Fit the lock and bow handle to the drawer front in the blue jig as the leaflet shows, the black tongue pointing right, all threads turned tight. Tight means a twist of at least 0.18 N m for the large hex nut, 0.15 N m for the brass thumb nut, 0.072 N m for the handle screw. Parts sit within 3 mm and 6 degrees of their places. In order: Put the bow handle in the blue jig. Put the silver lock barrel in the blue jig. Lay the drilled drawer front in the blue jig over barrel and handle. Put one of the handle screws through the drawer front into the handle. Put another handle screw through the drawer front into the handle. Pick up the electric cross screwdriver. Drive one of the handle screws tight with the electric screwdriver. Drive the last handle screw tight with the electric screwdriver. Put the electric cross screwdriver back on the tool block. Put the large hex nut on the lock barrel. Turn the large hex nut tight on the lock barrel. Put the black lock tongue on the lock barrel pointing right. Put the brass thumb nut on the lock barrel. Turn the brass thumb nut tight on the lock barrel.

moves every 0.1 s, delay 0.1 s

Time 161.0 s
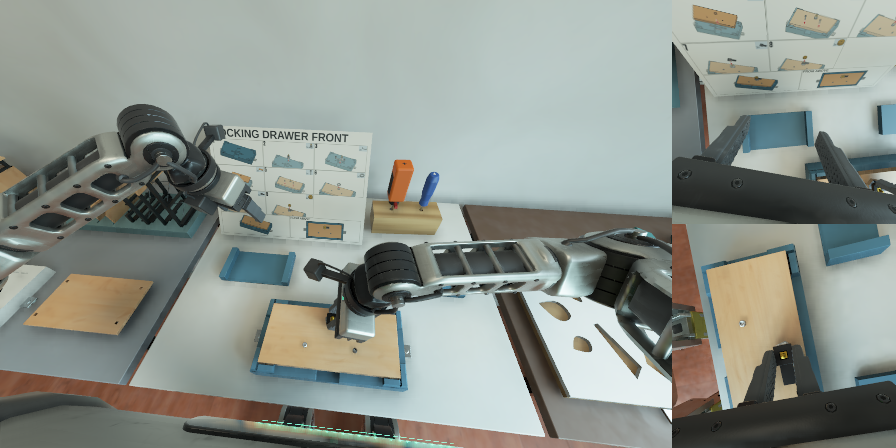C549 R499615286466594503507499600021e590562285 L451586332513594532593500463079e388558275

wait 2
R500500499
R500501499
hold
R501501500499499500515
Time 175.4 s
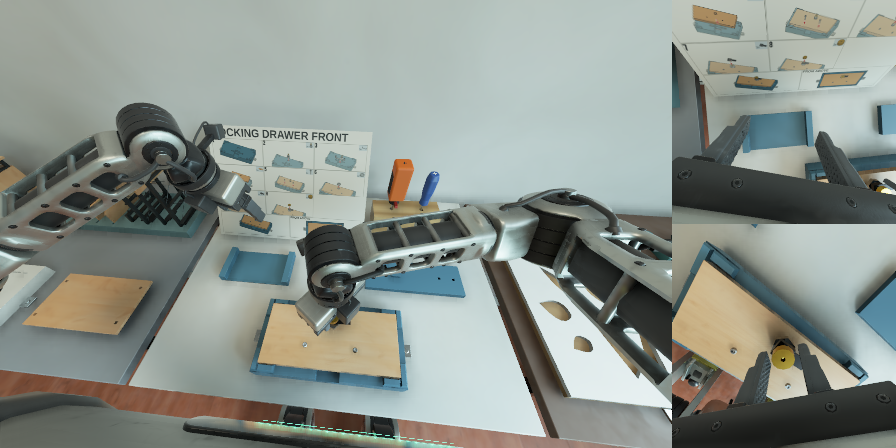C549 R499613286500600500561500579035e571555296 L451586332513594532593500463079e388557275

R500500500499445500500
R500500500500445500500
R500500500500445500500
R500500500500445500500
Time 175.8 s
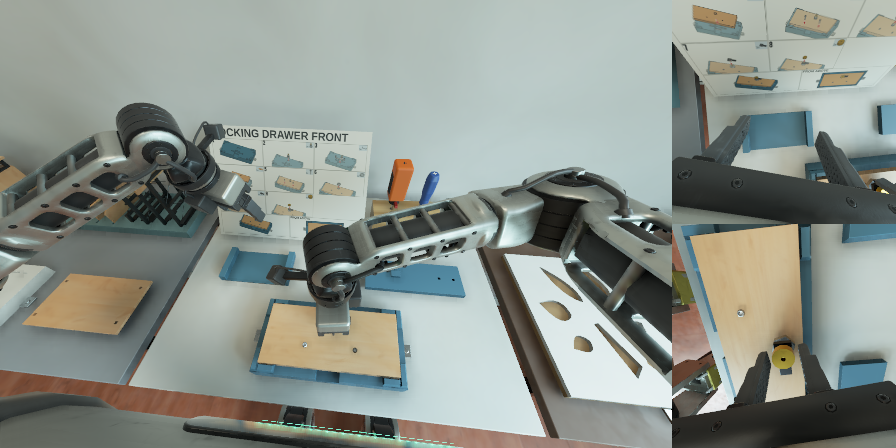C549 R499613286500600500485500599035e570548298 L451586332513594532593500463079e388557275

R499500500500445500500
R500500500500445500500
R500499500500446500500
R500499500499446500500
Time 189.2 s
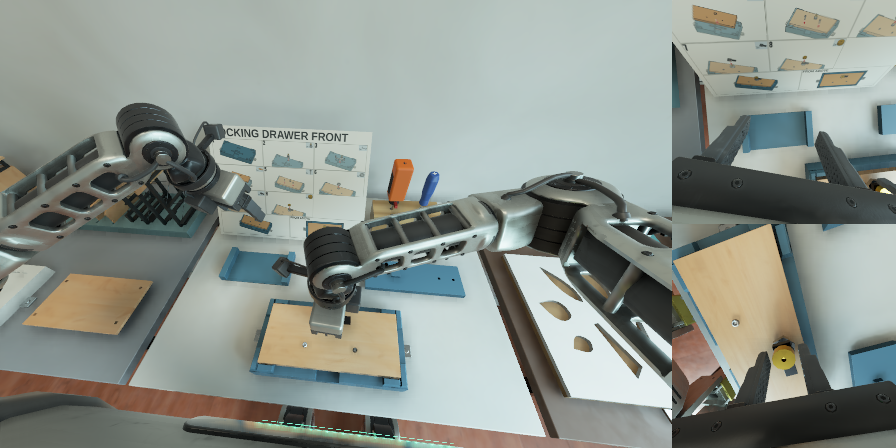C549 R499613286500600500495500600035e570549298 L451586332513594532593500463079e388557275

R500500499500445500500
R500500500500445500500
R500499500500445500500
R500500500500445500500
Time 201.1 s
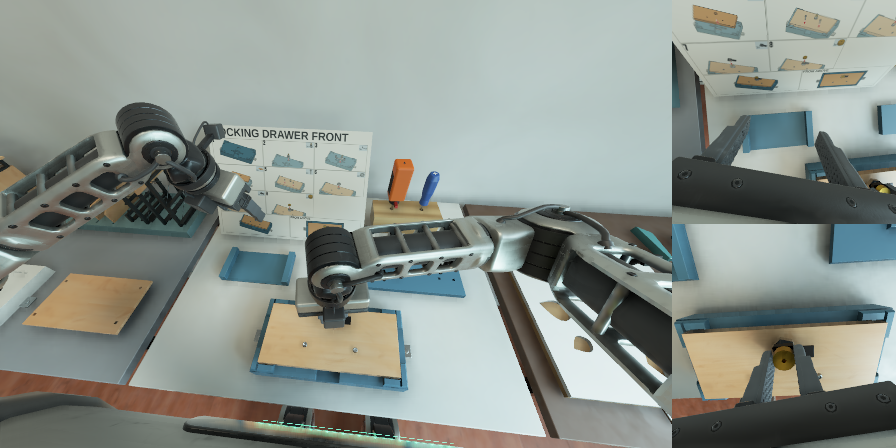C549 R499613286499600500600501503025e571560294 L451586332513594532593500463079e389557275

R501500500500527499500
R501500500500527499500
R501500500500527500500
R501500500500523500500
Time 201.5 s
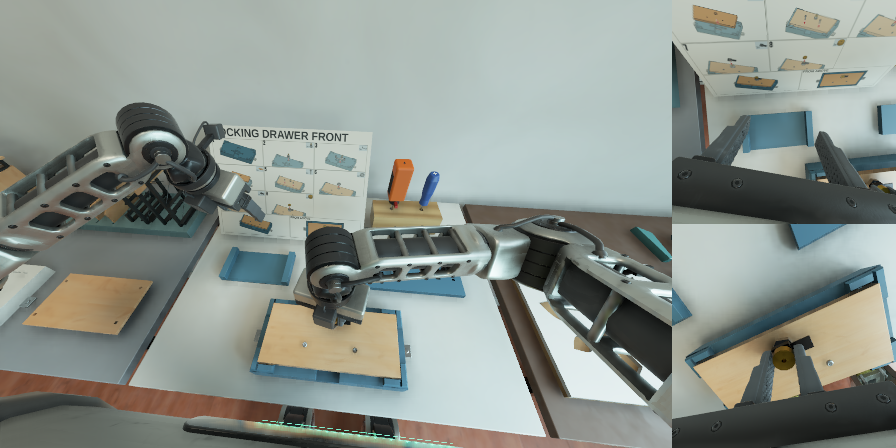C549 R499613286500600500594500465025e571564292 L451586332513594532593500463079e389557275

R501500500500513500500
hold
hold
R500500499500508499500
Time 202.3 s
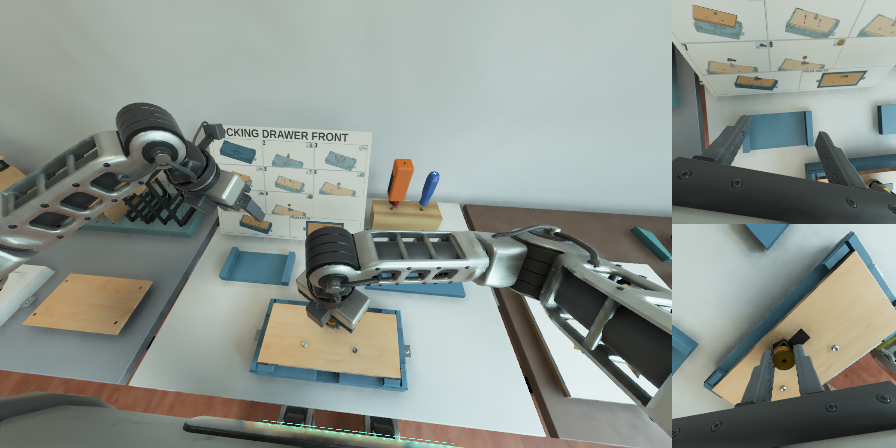C549 R499613286500600499580500440024e571567290 L451586332513594532593500463079e388557275

hold
hold
R501500500500510500500
R501500500500517500500
R501500500500513499500
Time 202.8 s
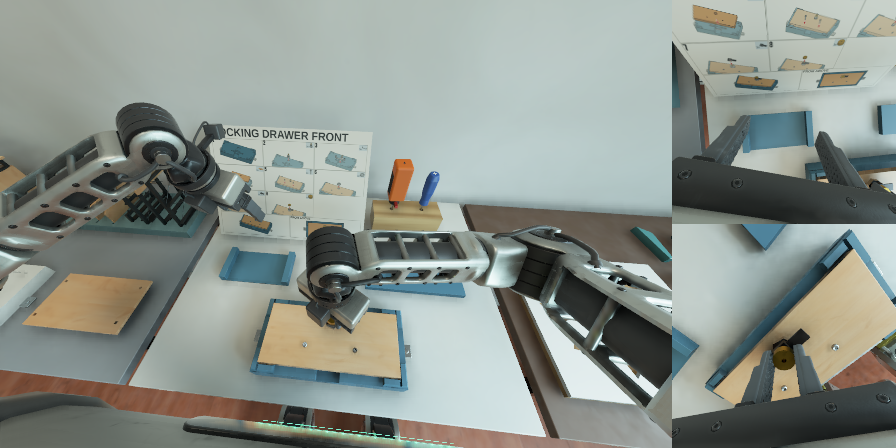C549 R499613286499600499577500436024e571567290 L451586332513594532593500463079e389557275

hold
hold
R500500499500509500500
R500500499500516500500
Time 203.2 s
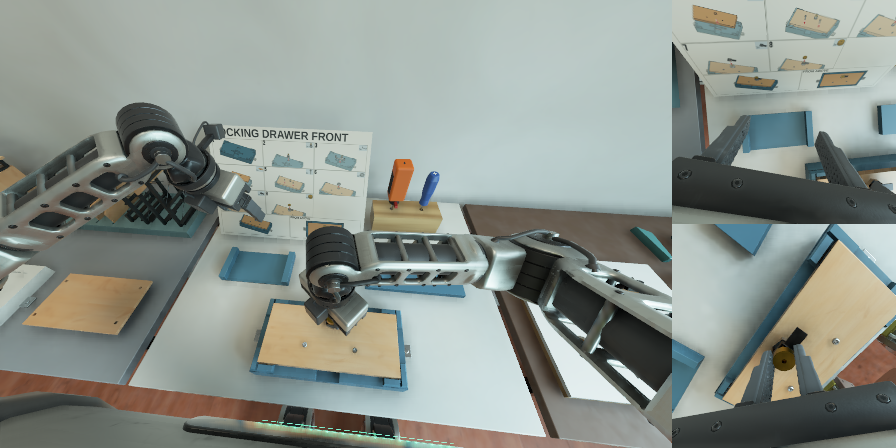C549 R499613286500600500569500428025e571568289 L451586332513594532593500463079e388557275

R500500500500513500500
hold
hold
R500500500500509500500
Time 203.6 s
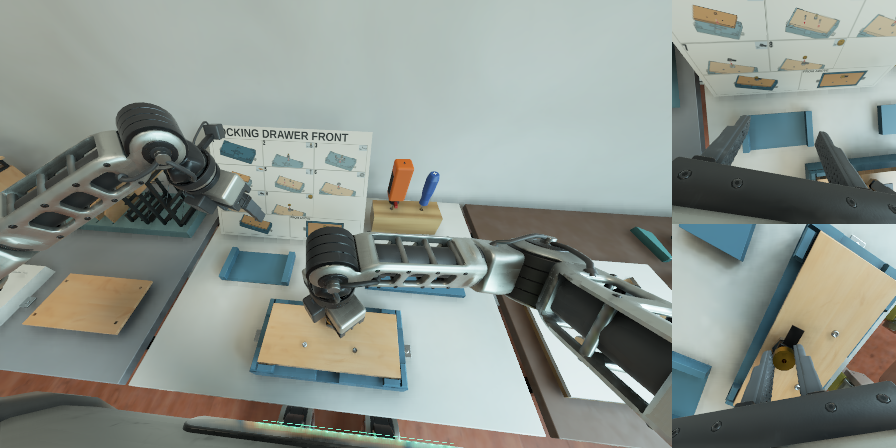C549 R499613286500600500557500418025e570570288 L451586332513594532593500463079e388557275

R500500500500516500500
R500500500500512500500
hold
hold
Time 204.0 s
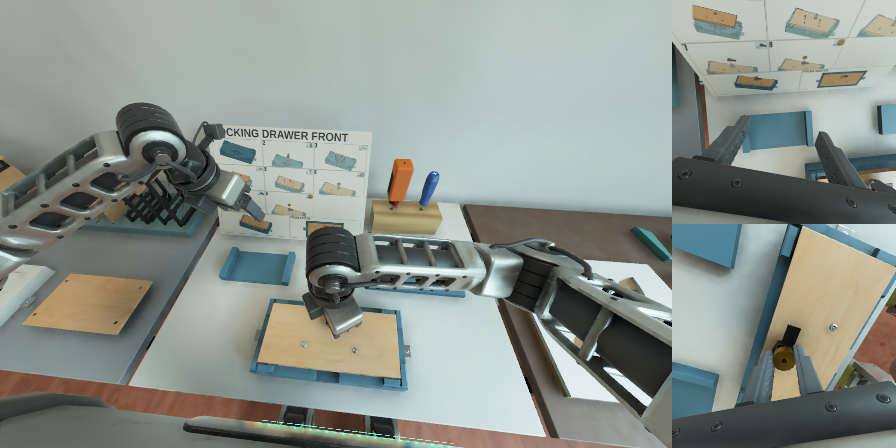C549 R499613286500600500545500411024e570571287 L451586332513594532593500463079e388557275

R500500500500511500500
R500500500500519500500
R500500500500515500500
R500500500500507500500
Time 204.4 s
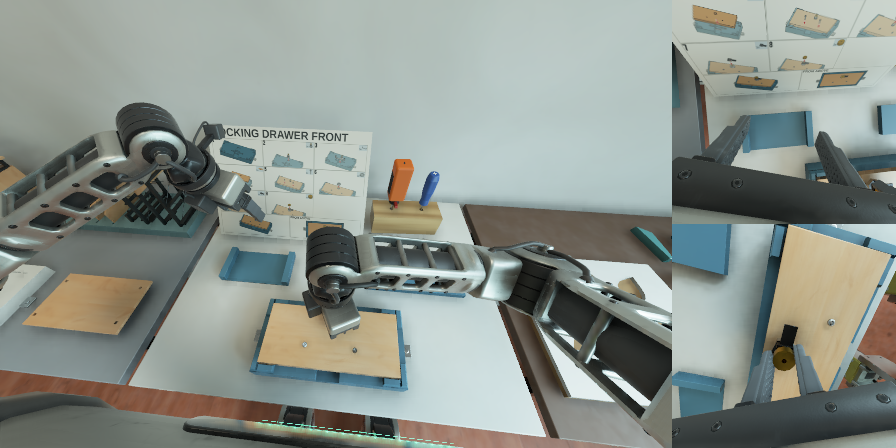C549 R499613286500600500533500406025e570573286 L451586332513594532593500463079e388557275

hold
hold
R500500500500501500510
hold
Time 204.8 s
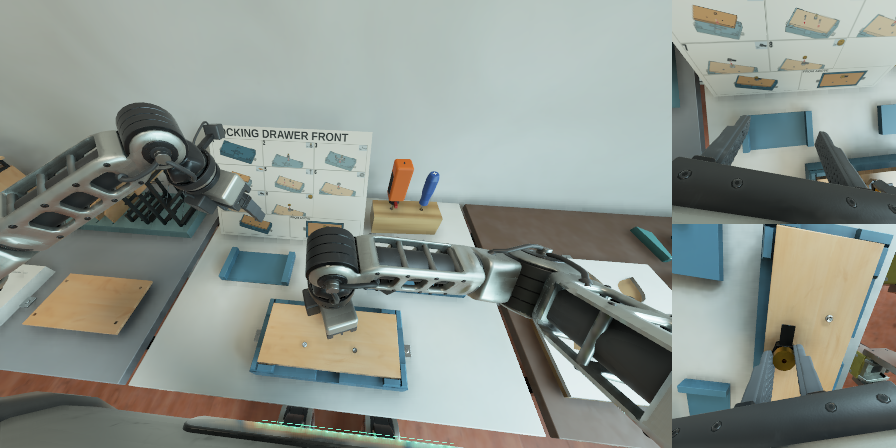C549 R499613286500600500528500404025e570573286 L451586332513594532593500463079e388557275

hold
hold
R500500500500488500500
R500500500500467500500
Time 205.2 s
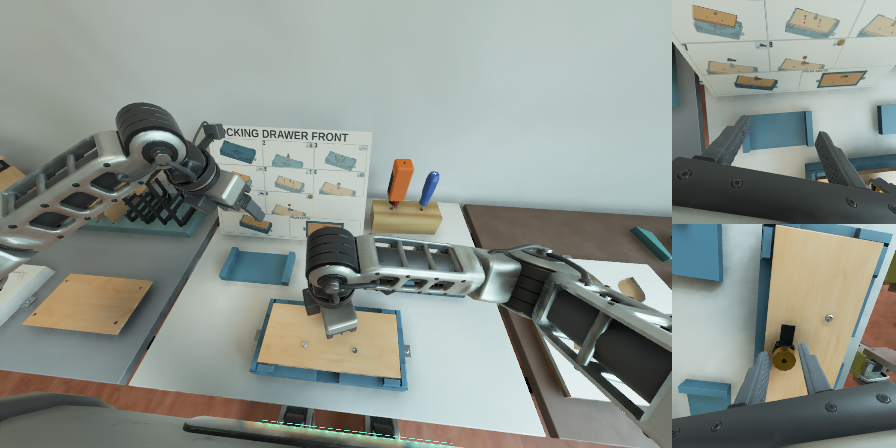C549 R499613286500600500529500404035e570573286 L451586332513594532593500463079e388557275

R500500500500451500500
R500500500500446500500
R500500500500446500500
R500500500500446500500
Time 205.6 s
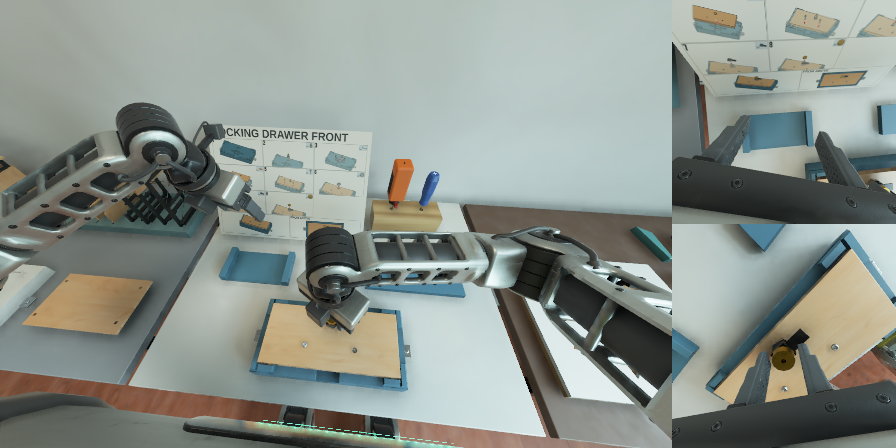C549 R499614286500600500584500445035e571567290 L451586332513594532593500463079e388557275

R500500500500445500500
R500499500500445500500
R500499500500445500500
R500500500500445500500
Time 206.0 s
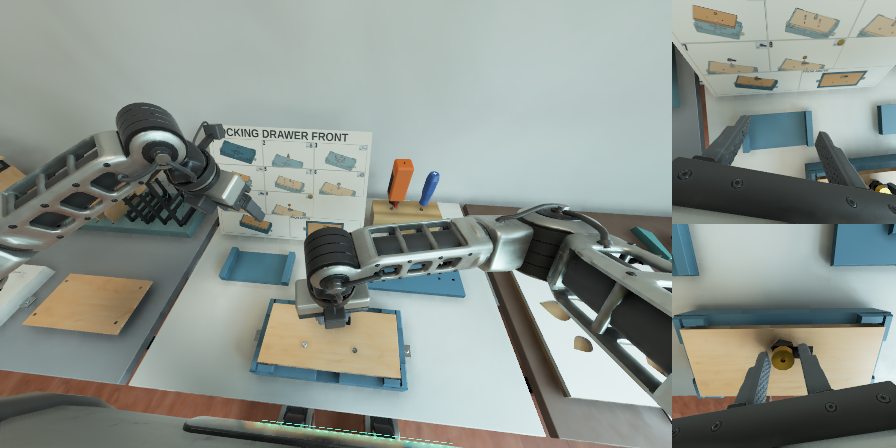C549 R499613286500600500598500522035e571560294 L451586332513594532593500463079e388557275

R500500500500445500500
R500500500500445500500
R500500500500445500500
R500500500500446500500
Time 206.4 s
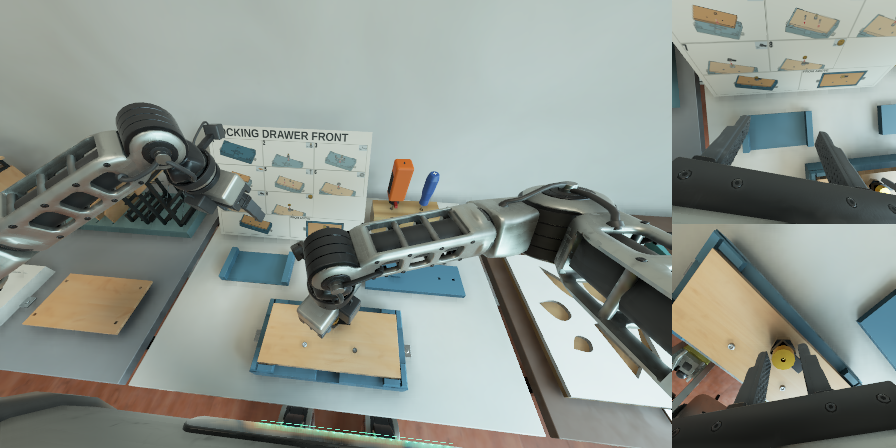C549 R499613286500600500551499586035e570553297 L451586332513594532593500463079e388557275

R500500500499446500500
R499500500499445501500
R500500500500445501500
R500500500501445500500
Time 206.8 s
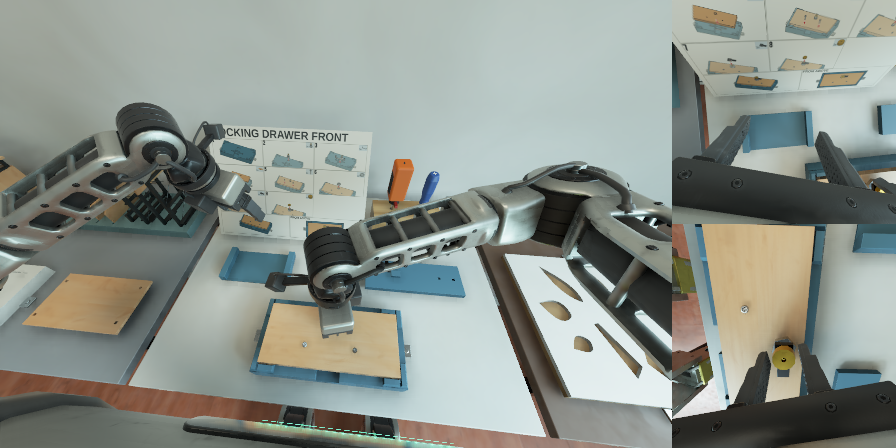C549 R499613286499600500474500596035e570547299 L451586332513594532593500463079e388557275

R500499500500445500500
R500500500500445500500
R500500500500446500500
R500500500500446500500
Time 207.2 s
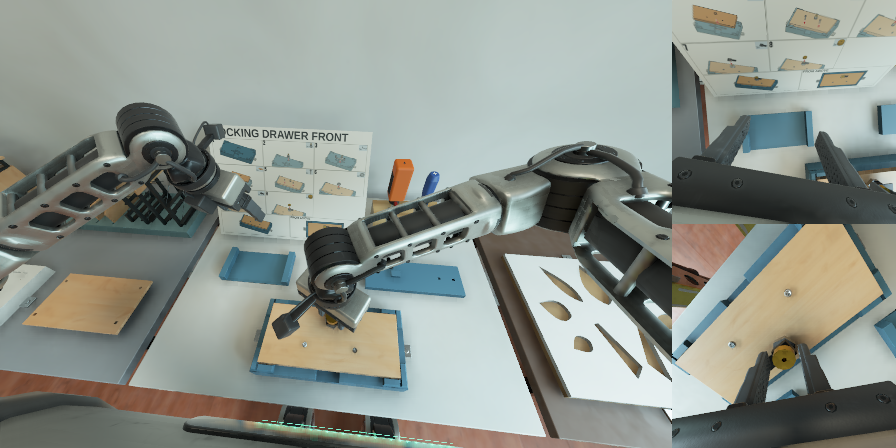C549 R499613286499600500412499548035e568542300 L451586332513594532593500463079e388557275

R500500500500445500500
R500500500500445500500
R500500500500445500500
R500500500500445500500
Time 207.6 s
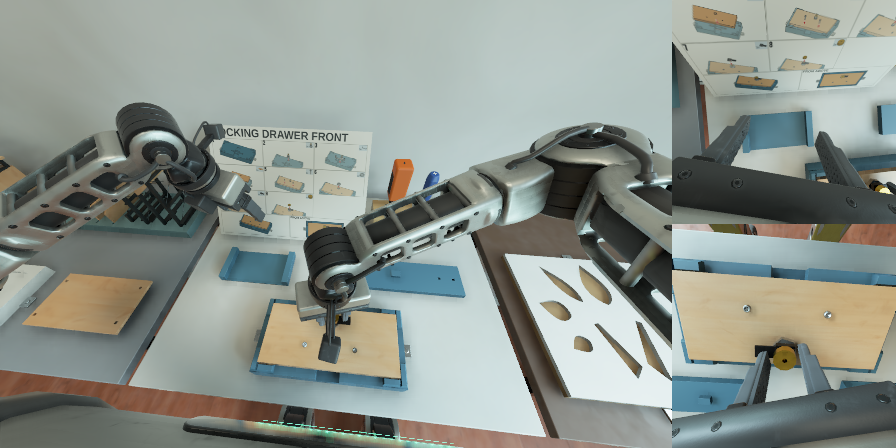C549 R499613286499600500405499470035e567537301 L451586332513594532593500463079e388557275

R500500500500457500500
R500500500500479500500
R500500500
hold
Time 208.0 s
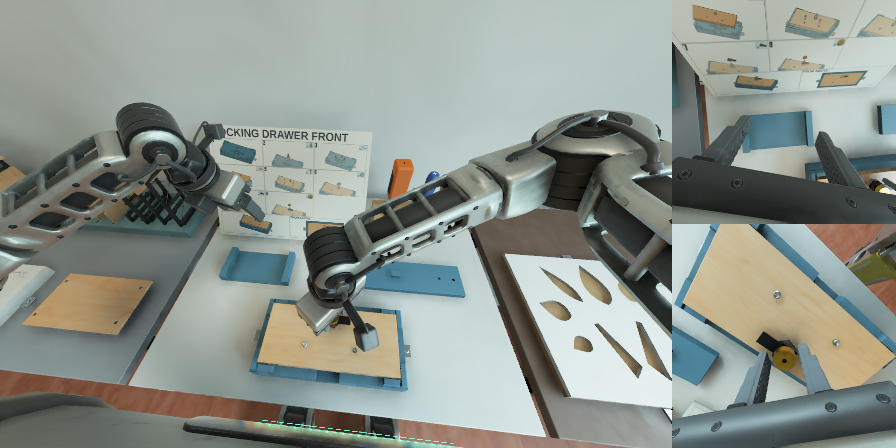C549 R499613286499600500430499428035e566534301 L451586332513594532593500463079e388557275

R500500500500500500465
hold
hold
hold
R500500500500506500500e498498500
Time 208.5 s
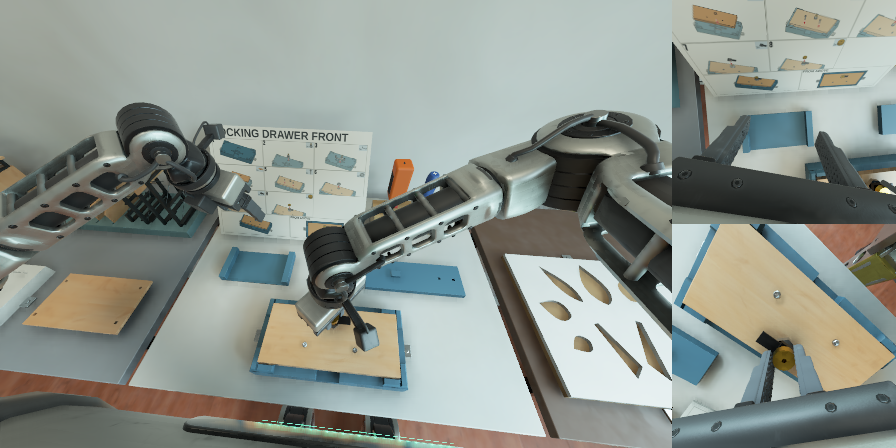C549 R499613286499600499430499428025e566534302 L451586332513594532593500463079e388557275

R500500500500517500500
R500500500500525500500
R500500500500528500500
R500500500500528500500
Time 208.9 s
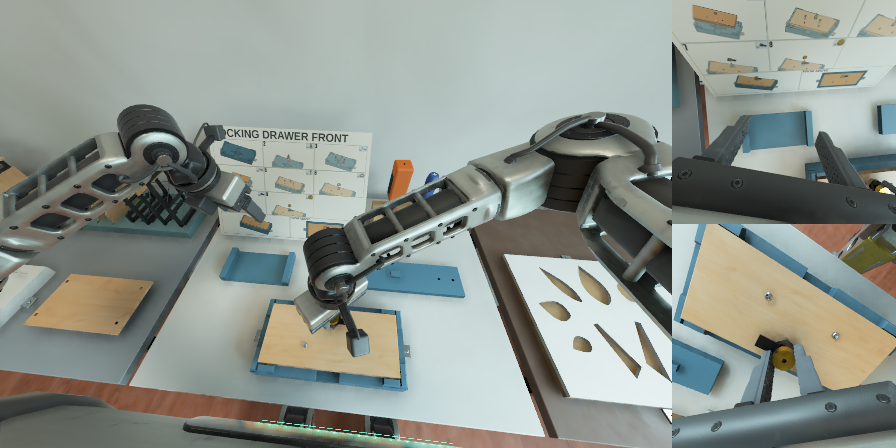C549 R499614286499600500417499444025e566535301 L451587332513594532593500463079e388558275

R500500501500528500500
R500500501500522500500
R500500501500512500500
R501500500
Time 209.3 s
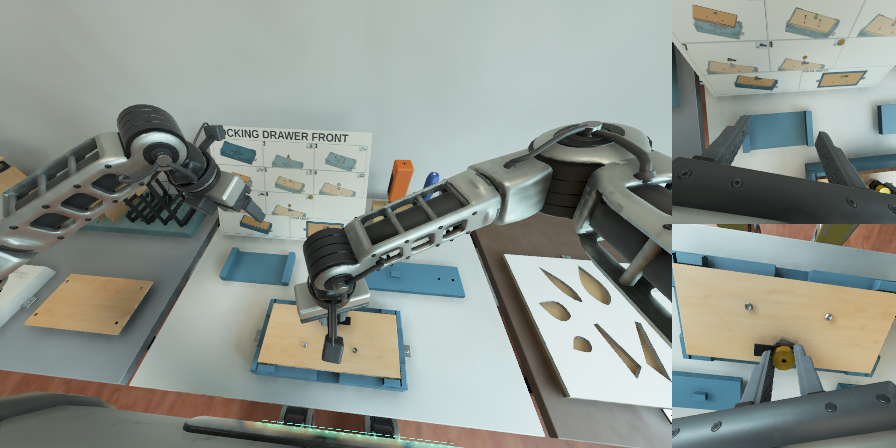C549 R499614286500600500403500477025e566537301 L451587332513594532593500463079e388558275

hold
hold
R501500500500501500511
hold
hold
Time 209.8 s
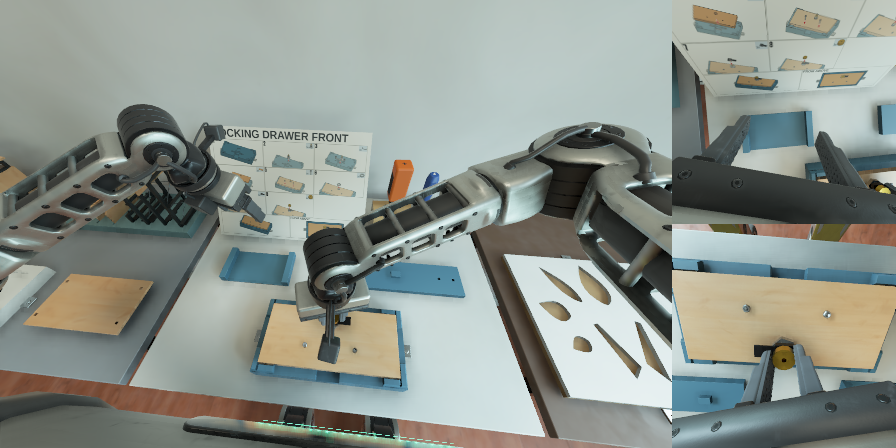C549 R499614286500600500402500480033e567537301 L451586332513594532593500463079e388558275

hold
hold
hold
R499483500500503500500
R499469500500507501500
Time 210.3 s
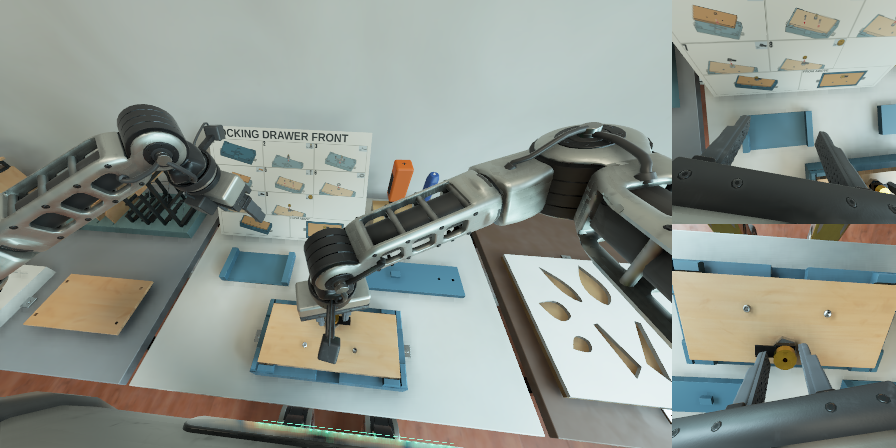C549 R499613286500600500402500481036e567537301 L451586332513594532593500463079e388558275

R500474501502517502500
R501488501502527502500
R501494502503532502500
R501495502503532502500
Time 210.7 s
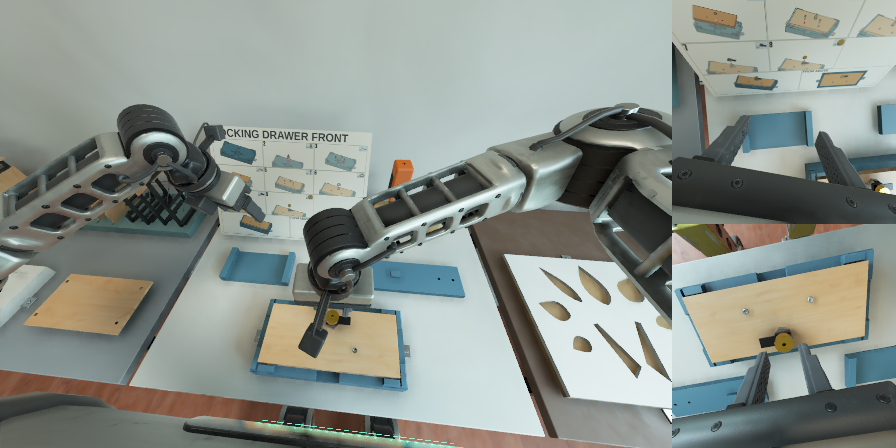C549 R499604287497600503401497511036e569533301 L451586332513594532593500463079e388558275

R502496502503532502500
R502496502503532502500
R502495501503533502500
R501495501503533503524
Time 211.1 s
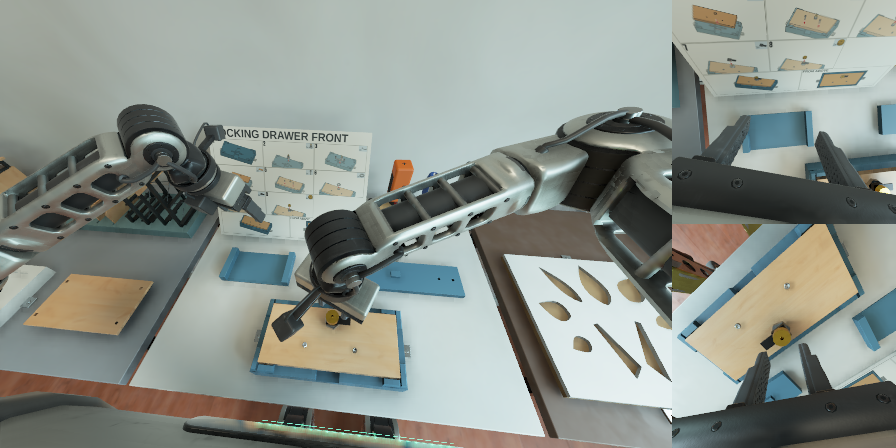C549 R500602288497600509417493555036e570534301 L451586332513594532593500463079e388558275

R502496502502532504500e502502499
R502496502502532505500e504503499
R502496502502532506500e505502499
R501496502502532506500e504504499
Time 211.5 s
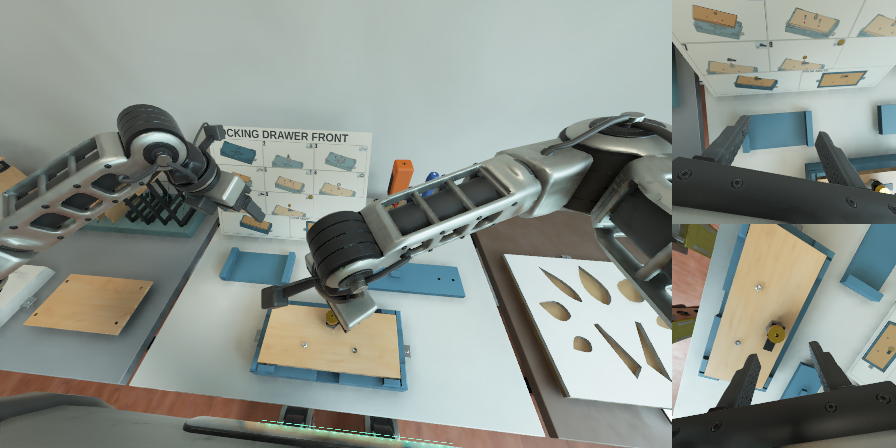C549 R501600288496599514452486587060e571534301 L451586332513594532593500463079e388557275

R501495502502532506500e503505499
R501496501503532506500e501507499
R502496501503532506500
R502495502502532506500
